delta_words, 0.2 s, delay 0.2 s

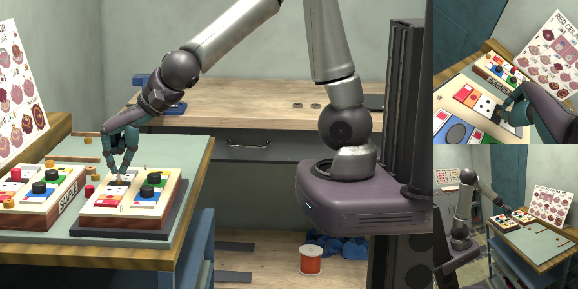R -197 450 1325, -6 100 -2, -99 -6 9, 0, tips 15 40 125, 16 55 126, 6 44 68, -10 41 60, -21 40 54. Base. Camera 547, 0 29 96, 100 0 0

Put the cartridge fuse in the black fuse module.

R down 8 open 1t501506498i501494498m500500500r500500500l500499500 B500500500
